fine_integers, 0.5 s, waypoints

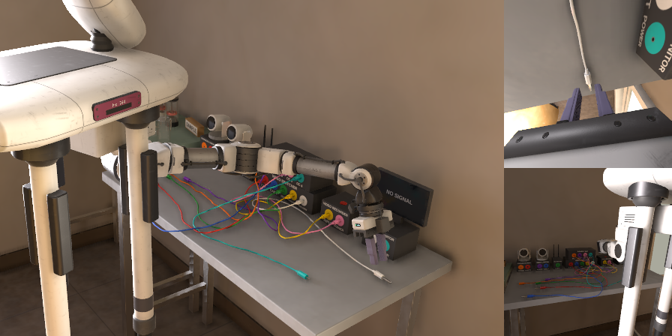R 536 -617 906, -15 -35 -93, 93 -37 0, 26. Base. Camera -817 -965 1729, 80 45 -40, 51 -86 6
53594,-61671,90580,23923,16207,-4756,2564,0,0,0

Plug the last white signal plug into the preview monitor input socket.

53386,-62243,89799,24414,15451,-4874,2564,25,-15,-1
